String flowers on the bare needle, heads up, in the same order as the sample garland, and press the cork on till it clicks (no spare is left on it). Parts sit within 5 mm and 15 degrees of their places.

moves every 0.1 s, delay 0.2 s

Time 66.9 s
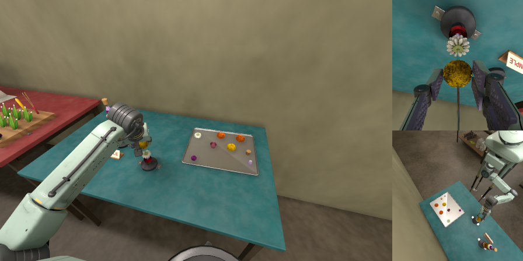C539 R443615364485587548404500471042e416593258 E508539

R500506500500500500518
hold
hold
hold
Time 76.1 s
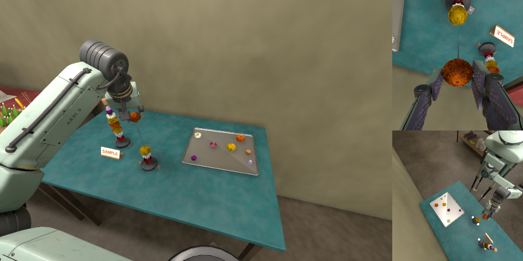C539 R443576364486587547404500471041e417568265 E508539

R500542499
R500545500
R500547500
R501546500e499527492
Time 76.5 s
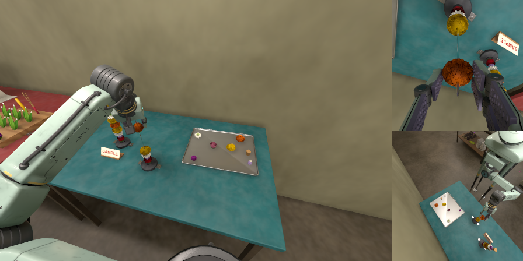C539 R443591364485587548404500471041e416578262 E508539

R501536500e499519491
R500525499
R500513499
R500505500500500500518
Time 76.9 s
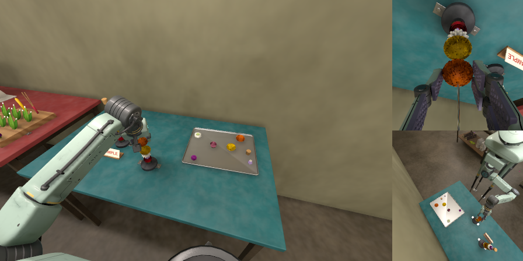C539 R443609364486587548404500471041e416587258 E508539

hold
R500500500
hold
hold
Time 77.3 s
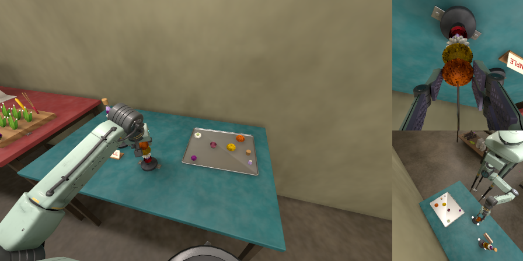C539 R443611364485587548404500471048e415588258 E508539

hold
hold
hold
R504499485
R511498471500500500503
